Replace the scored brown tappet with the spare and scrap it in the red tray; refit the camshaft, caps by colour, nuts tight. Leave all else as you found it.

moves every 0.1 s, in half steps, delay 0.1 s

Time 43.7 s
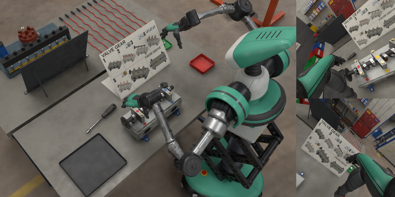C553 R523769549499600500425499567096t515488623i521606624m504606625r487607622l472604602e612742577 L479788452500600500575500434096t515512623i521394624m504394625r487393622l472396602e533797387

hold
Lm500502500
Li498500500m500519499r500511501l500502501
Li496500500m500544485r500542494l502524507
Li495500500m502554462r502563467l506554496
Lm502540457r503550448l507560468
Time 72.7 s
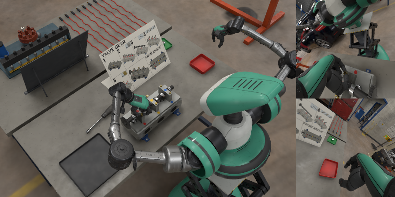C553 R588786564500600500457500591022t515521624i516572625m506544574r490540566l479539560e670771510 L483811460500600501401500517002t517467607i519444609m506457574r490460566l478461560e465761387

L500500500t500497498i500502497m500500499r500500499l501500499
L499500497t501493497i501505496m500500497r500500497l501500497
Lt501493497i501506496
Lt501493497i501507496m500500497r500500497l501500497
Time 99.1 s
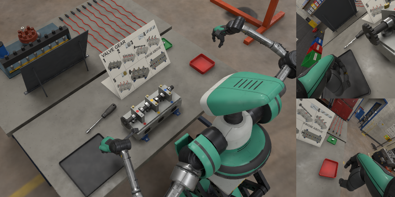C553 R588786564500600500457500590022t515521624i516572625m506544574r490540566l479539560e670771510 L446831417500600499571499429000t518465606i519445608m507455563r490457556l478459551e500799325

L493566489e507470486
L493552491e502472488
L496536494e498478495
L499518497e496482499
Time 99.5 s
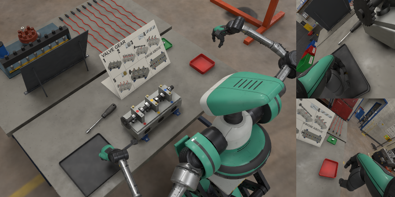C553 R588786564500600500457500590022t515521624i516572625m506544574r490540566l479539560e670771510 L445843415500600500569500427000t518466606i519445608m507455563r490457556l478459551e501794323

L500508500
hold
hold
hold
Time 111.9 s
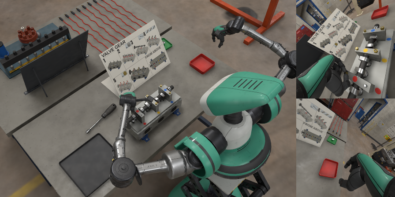C553 R588786564500600500457500590022t515521624i516572625m506544574r490540566l479539560e670771510 L471811471501600500528500404000t518465606i519444608m507455563r490458556l478458551e468764363

L503500497499398502500e495468547
L503500497499394502500
L505500498499388502500
L505500498497386501500e504456610
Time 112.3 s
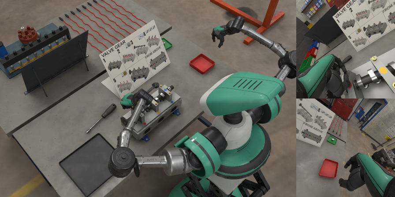C553 R588786564500600500457500590022t515521624i516572625m506544574r490540566l479539560e670771510 L471810471501600501582500442000t518465606i519444608m507455563r490458556l478458551e467759371

L504500500497386501500
L504500500497386503500e517468609
L506502500497386501500e534452604
L506502500497386501500e545444596
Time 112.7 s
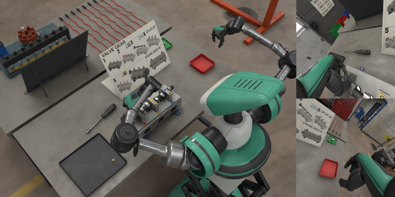C553 R588786564500600500457500590022t515521624i516572625m506544574r490540566l479539560e670771510 L472811471501600501594499533000t518465606i519444607m507455563r490458556l478458551e471749398

L506500502497386501500t500497499i501505498e549454587
L504500501497386501500t500499500i500501500e543472574
L504500501498408499500t500501500i500499500e534482553
L502500501498452499500t500502500i500498500
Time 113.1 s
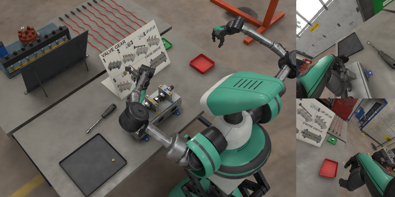C553 R588786565500600500457500591022t515521624i516572625m506544574r490540566l479539560e670771510 L472811471500600500544500590001t518465606i518443608m507455563r490458556l478458551e480741413

L500500500500508500500t500503500i500498500
L498498499500564500500t500503500i499497500
L499498497500600500500t500503500i499496500e491478450
L499498497500612500500t500501500i499496500m500500502r500501501l500501501
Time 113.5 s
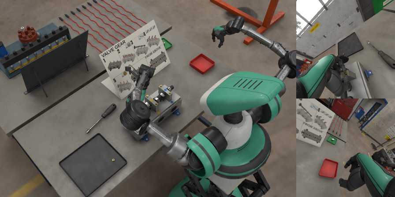C553 R588786564500600500457500590022t515521624i516572625m506544574r490540566l479539560e670771510 L472811471500600500565500576006t518468606i518440608m507455563r490458556l478458551e480740411

L496498499500612500500m500501506r500503503l500500503
L496498500500612500500i500499500r500501506l500501504
L498498499501612498500m500500506r500501505l501503504
L498498499501612498500m500500506l501502504e466552387
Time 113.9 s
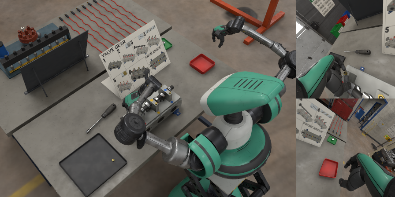C553 R588786564500600500457500590022t515521624i516572625m506544574r490540566l479539560e670771510 L472811471500600499600500502007t518469606i518437608m507456568r490460561l478459555e475739395

L497498501503612499500t500500501r500500502l501501503
L497500501503612499500r500500502
L497500501503608499500r500500502l500500502e495556411
L497500501503602499500m499500501r500500502
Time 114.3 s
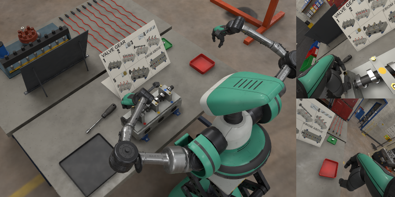C553 R588786564500600500457500590022t515521624i516572625m506544574r490540566l479539560e670771510 L471810471500600499562499421007t518469607i518437608m507456573r490460564l479461558e469753368

L497500501503596499500
L497500503503592499500
L497500503503590499500e493532497
L497500501501592498500e486536520
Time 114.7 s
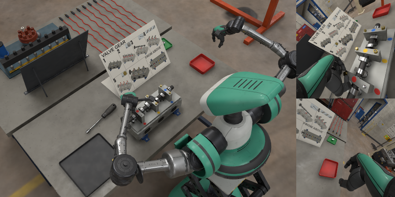C553 R588786564500600500457500590022t515521624i516572625m506544574r490540566l479539560e670771510 L471811472498600500505500400007t518469607i518437608m506457574r490460565l478461559e469759363

Re502500501 L499500502499596497500e483540541
L501500503500602496500
L502502501500608496500
L504500501499612497500t500496500i500504500
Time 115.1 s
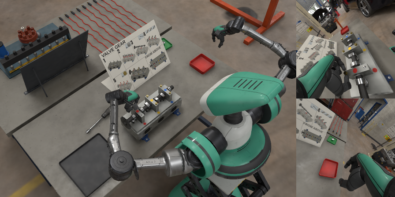C553 R588786564500600500457500590022t515521624i516572625m506544574r490540566l479539560e670771510 L471811472499600500429499429007t518469607i518437608m506457574r490460565l478461559e465767375

L506500502499614497500t500495500i500505500e496500607
L506500502499614497500i501505500
L504500500498612499500t500499500i501505500e512498605
L504500500498596499500t500503500i501505500
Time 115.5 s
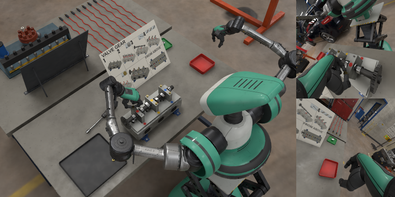C553 R588786564500600500457500590022t515521624i516572625m506544574r490540566l479539560e670771510 L472811472499600501400499495001t518465607i519442608m506457574r490460565l478461559e465767391

L503498499496554499500t500502499i500501499
Lt500498498i500502498m500500499l501500499
Lt501494496i501505496m501500497r500500497l501500497
Lt501495497i501505497
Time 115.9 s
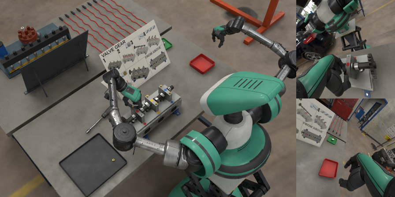C553 R588786564500600500457500591022t515521624i516572625m506544574r490540566l479539560e670771510 L472811472500600500404500529001t518466606i519443607m506456573r490460565l479461558e467767403

Lt500495498i501506497m500500497r500500497l501500497
L500498500500496500500m500500497r500500497l500500498
L500498500500462500500m500500497l500500498e494496466
L498500499500418500500m500500497r500500497l500500498
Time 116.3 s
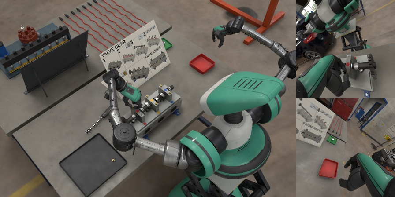C553 R588786565500600500457500590022t515521624i516572625m506544574r490540566l479539560e670771510 L472811472500600500402500518000t518465606i519444607m507456569r490460561l479461555e466767400

L496500499500394500500t501494497i501506497m500500497r500499497l500499498e487498403
L496498499500388500500t501493497i501507497m500500497l500499498
L496498499502386501500m500500497r500499498l500499498
L496500499502386501500r500499498e507496400
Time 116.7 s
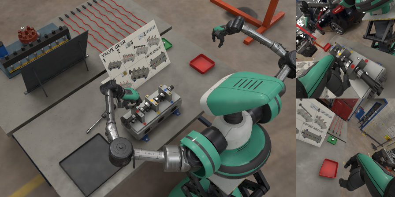C553 R588786564500600500457500590022t515521624i516572625m506544574r490540566l479539560e670771510 L471811472499600499419499441000t518465606i519444608m507456565r490459558l479460552e465767380

L497500497502390501500i502508496m500499498l500499499
L497498497502394501500r499499499l500499499
L499500497503398499500
L500500496500402500500
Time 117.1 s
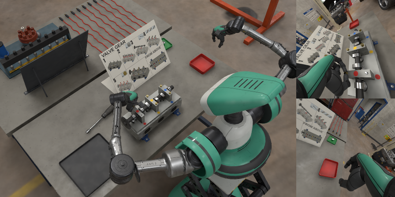C553 R588786564500600500457500590022t515521624i516572625m506544574r490540566l479539560e670771510 L471811472500600500484500401000t518465606i520444608m507455563r490458556l478458551e467766365

L501498496500404500500r500498499
L501498496499404502500e501480509
L503500497499402502500
L503500497499396502500e495460558
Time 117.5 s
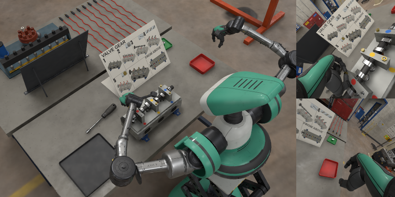C553 R588786564500600500457500591022t515521624i516572625m506544574r490540566l479539560e670771510 L471811471500600500553500415000t517465606i520444608m507455563r490457556l478458551e467762366

L503498497499390502500
L505498498499386502500
L505500498497386501500e505462611
L504500500497386501500
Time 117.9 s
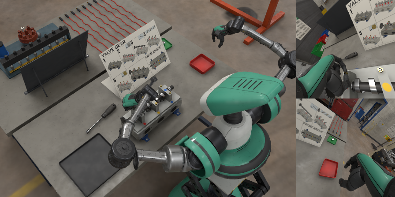C553 R588786564500600500457500590022t515521624i516572625m506544574r490540566l479539560e670771510 L471810471501600501598499481000t517465606i520444608m507455563r490457556l478458551e467754385

L506500500497386501500e525462610
L506500500497386501500e543442602
L506500500497386501500t501495498i500507496e549444591
L506500502497386501500t501498499i500503498e543468578
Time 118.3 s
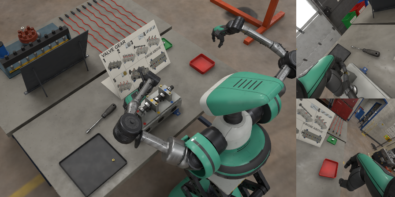C553 R588786564500600500457500591022t515521624i516572625m506544574r490540566l479539560e670771510 L472811471500600501580499560000t518465606i520444608m507455563r490457556l478458551e475744405

L504500501497392501500t500501500i501500500e539480568
L504500501497428501500i501499500
L502498501500478500500t500502500i500498500e511492515
L499500497501538498500t500503500i500498500
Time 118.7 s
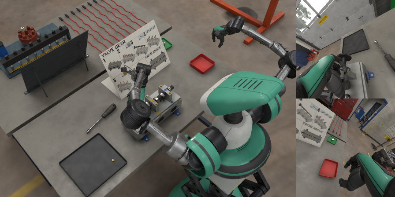C553 R588786564500600500457500590022t515521624i516572625m506544574r490540566l479539560e670771510 L473811471500600500539500592002t518466606i520443608m507455563r490457556l478458551e480742414

L499498497500586500500t500504500i500496500
L499498497500608500500t500502500i500496500m500500501r500501501l500500501
L496498499500612500500i499496500m500501505r500501502
L496498500500612500500i498498500m500502507r500502506l501502505
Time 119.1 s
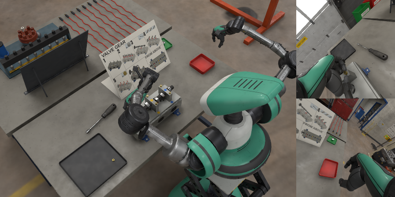C553 R588786564500600500457500590022t515521624i516572625m506544574r490540566l479539560e670771510 L472811471500600500590500543008t518469606i520438608m507456565r490458557l478458552e477739402

L496498500500612500500t500500501m500501507r500501504l500501503e476508404
L498498499503612499500m500500506r500503504l501502505e470538393
L500498500503612499500i499500500r500501505l501501504
L497500501503612499500l501501504
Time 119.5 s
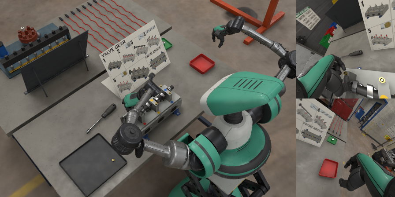C553 R588786564500600500457500590022t515521624i516572625m506544574r490540566l479539560e670771510 L471810471500600499592500462007t518470607i518437608m507457573r490461563l479461557e471746380

L497500501503612499500r500499503
L497500501503606499500e498552420
L497500501503598499500
L497498503503594499500
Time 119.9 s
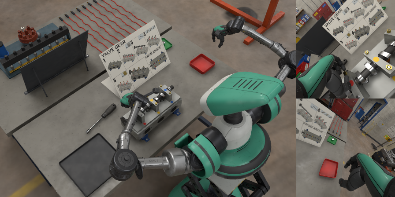C553 R588786564500600500457500590022t515521624i516572625m506544574r490540566l479539560e670771510 L471810471499600499538500408008t518470607i518437608m507457574r490460566l479461559e469756364

L497500503501590498500
L497500503501590498500e488536508
L499500502501594498500e482544530
L500502500501600496500
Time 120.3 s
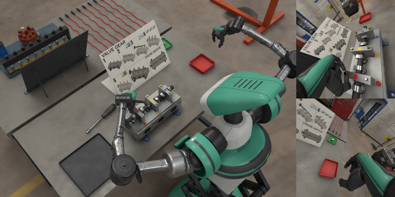C553 R588786564500600500457500591022t515521624i516572625m506544574r490540566l479539560e670771510 L471810472498600499480499402008t518470607i518437608m507457574r490460566l479461559e468761364

L502502501500606496500
L503498503499610497500t500498500i500502500
L506500502499612497500t500495500i501505500
L506500502499614497500i501505500
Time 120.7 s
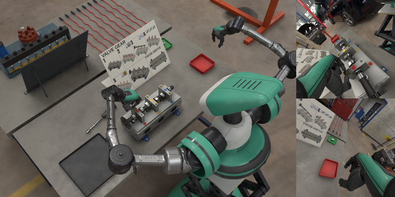C553 R588786564500600500457500591022t515521624i516572625m506544574r490540566l479539560e670772510 L471811472499600500411499455005t518468607i518439608m507457574r490460566l479461559e464767383

L504498501499614497500i501506500e509500608
L504498500498610499500t500502500i500505500
L504498500496576499500t500502499i500501499
L503500499496532499500t500499498i500503497m500500499r500500499l500500499
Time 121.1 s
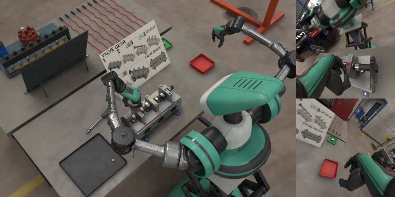C553 R588786565500600500457500591022t515521624i516572625m506544574r490540566l479539560e670771510 L472811472500600501403500526002t518467607i518443609m507457574r490460566l479461559e467767402

Lt500494497i501506496m500500497r500500497l500500497
Lt501493497l501500497
Lt501493497i502508496m500500497r500500497
Lm500500497r500500497l501499497
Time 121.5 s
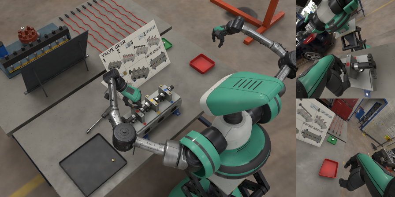C553 R588786564500600500457500591022t515521624i516572625m506544574r490540566l479539560e670771510 L472811472500600500404500529000t518465606i519444608m507457570r490460563l479461557e467767403

L500500500500482500500t501493497m500500497e497496484
L498500499500440500500m500500497r500500497l500500498
L496500499500404500500m500500497r500499497l500500498e486500412
L496500499500388500500
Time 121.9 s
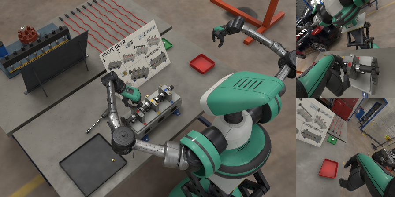C553 R588786564500600500457500590022t515521624i516572625m506544574r490540566l479539560e670771510 L472811472500600500401500490000t517465606i520444608m507457566r490459559l479461554e465767393

L496498499500386500500m500500497r500499498l500499498
L495498496502386501500e504494397
L497500497502388501500m500499498r499499498l500499499
L498498495502392501500
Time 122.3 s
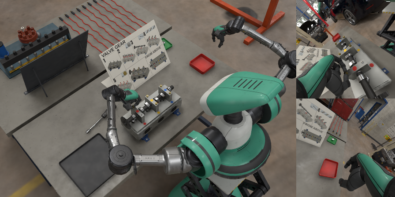C553 R588786564500600500457500590022t515521624i516572625m506544574r490540566l479539560e670771510 L471811472499600499441499419000t517465606i520444608m507456564r490458557l479459552e465766372

L500498496503396499500
L501498496503400499500
L501498496500404500500e509488476
L501498496499406502500
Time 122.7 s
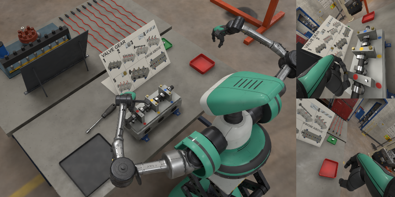C553 R588786564500600500457500590022t515521624i516572625m506544574r490540566l479539560e670771510 L470811471501600500511500401000t517465606i520444608m507456563r490458556l478459551e468765363

L503498497499404502500
L503498497499398502500e495468547
L503498497499392502500
L505498498499388502500e497454593
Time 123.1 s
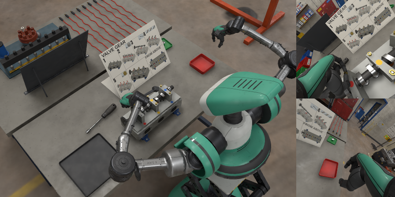C553 R588786564500600500457500590022t515521624i516572625m506544574r490540566l479539560e670771510 L471810471501600500576500434000t517465606i520444608m507456563r490458556l478459551e467759371

L504498500499386502500
L504498500497386501500
L506500500497386501500e517468609
L506500500497386501500e535450607
